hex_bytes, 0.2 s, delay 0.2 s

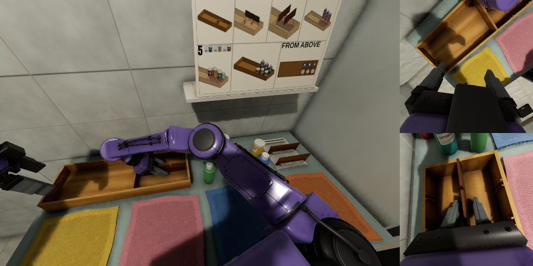R -158 524 344, 64 76 11, 17 0 -98, 32. L -435 344 201, 17 97 20, 77 0 -64, 94. Base. Head -25 42. Camera 1358, 0 67 74, 100 0 0

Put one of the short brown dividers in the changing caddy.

8C47FC70F87F799858A96800800800800800800000800800800800800
